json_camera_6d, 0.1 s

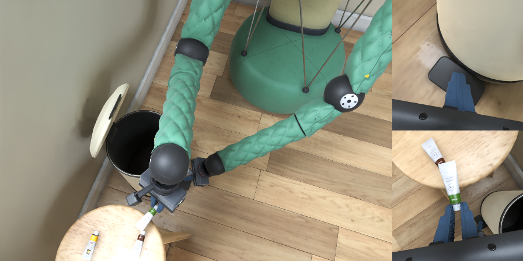R -102 199 804, -22 61 76, -78 -58 25, 11. L -40 207 1309, -58 38 72, -11 -91 39, 0. Camera 1314, 0 -40 -92
{"right": {"position": [-0.102, 0.199, 0.804], "rotation": [-0.593, 0.537, -0.600, -0.775, -0.582, 0.246], "gripper": 0.011}, "left": {"position": [-0.040, 0.207, 1.309], "rotation": [-0.804, -0.151, -0.576, -0.111, -0.912, 0.394], "gripper": 0.000}}

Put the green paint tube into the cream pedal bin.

{"right": {"position": [-0.118, 0.170, 0.834], "rotation": [-0.663, 0.450, -0.598, -0.699, -0.659, 0.279], "gripper": 0.000}, "left": {"position": [-0.040, 0.209, 1.313], "rotation": [-0.806, -0.149, -0.573, -0.112, -0.911, 0.396], "gripper": 0.000}}
